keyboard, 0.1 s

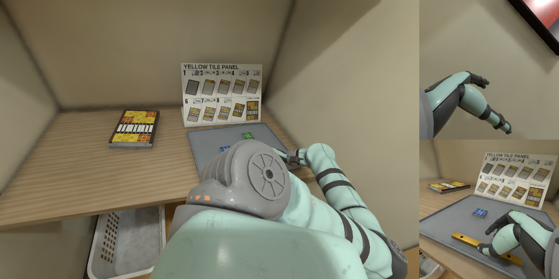R 239 508 439, -61 78 -16, -27 -2 96, 13, tips 13 21 104, 13 57 105, 5 37 63. L -360 411 -300, -64 -17 75, 70 25 66, 81, tips 13 10 103, 18 -89 104, 3 -89 105. Base. Head -78 41. Camera 1401, 6 67 74, 100 -10 0

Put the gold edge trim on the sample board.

R> d7 f1 s3
